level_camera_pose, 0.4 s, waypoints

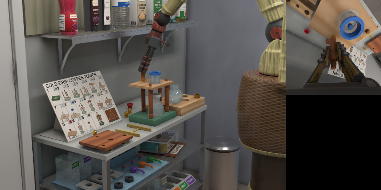R -2 389 2185, -36 93 -2, 10 2 -99, 21. Base. Camera 657, 0 24 97, 100 0 0
R499597796464593498510502401021 B500500500

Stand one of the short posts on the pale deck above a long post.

R500598796465594498510502401039
